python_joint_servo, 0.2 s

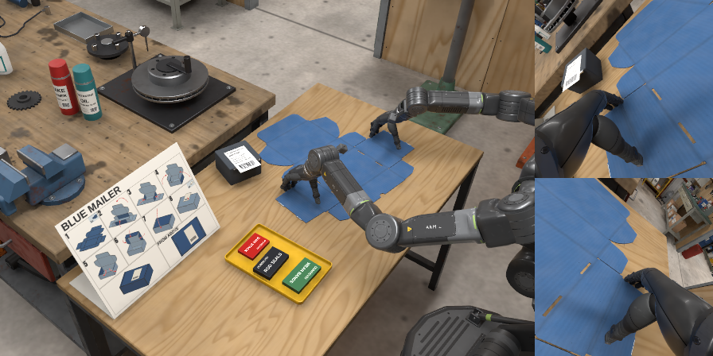R joints 66 29 -69 73 44 -68 48, 621 -182 821, -11 1 -99, 99 -8 -11, 96, tips 15 -12 123, 21 106 124, 4 109 125, -13 107 122, -28 104 102. L joints 57 22 -39 60 36 -70 15, 655 224 821, -12 1 -99, -99 8 12, 96, tips 15 12 123, 21 -106 124, 4 -109 125, -13 -107 122, -28 -104 102. Torso joints 283. Base. Camera -156 1265 2093, 50 -54 -68, -73 -69 0
right.servo_j([1.153, 0.515, -1.198, 1.276, 0.765, -1.192, 0.840])
right.gripper.move(0.096)
right.move_thumb(0.015, -0.012, 0.123)
right.move_index(0.021, 0.106, 0.124)
right.move_middle(0.004, 0.109, 0.125)
right.move_ring(-0.013, 0.107, 0.122)
right.move_little(-0.028, 0.104, 0.102)
left.servo_j([1.002, 0.376, -0.686, 1.044, 0.627, -1.220, 0.268])
left.gripper.move(0.096)
left.move_thumb(0.015, 0.012, 0.123)
left.move_index(0.021, -0.106, 0.124)
left.move_middle(0.004, -0.109, 0.125)
left.move_ring(-0.013, -0.107, 0.122)
left.move_little(-0.028, -0.104, 0.102)
torso.move(0.283)
base.move(0.000, 0.000, 0.000)

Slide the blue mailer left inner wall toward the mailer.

right.servo_j([1.121, 0.577, -1.199, 1.405, 0.763, -1.234, 0.873])
right.move_middle(0.004, 0.103, 0.127)
left.servo_j([0.918, 0.451, -0.691, 1.250, 0.620, -1.297, 0.373])
left.move_middle(0.004, -0.105, 0.126)
